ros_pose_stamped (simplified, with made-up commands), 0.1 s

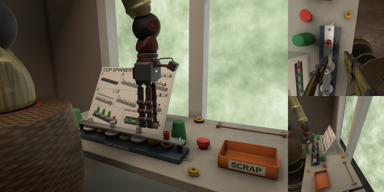R 297 -292 129, 0 -1 -100, -99 10 0, 46. Camera -302 -488 338, 92 33 -21, 33 -94 -4
pose: {position: {x: 0.2972, y: -0.2916, z: 0.1287}, orientation: {x: 0.671, y: -0.742, z: 0.003, w: 0.004}}
gripper: {position: 0.0463}

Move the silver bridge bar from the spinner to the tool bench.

pose: {position: {x: 0.3205, y: -0.2414, z: 0.1281}, orientation: {x: 0.654, y: -0.756, z: 0.003, w: 0.000}}
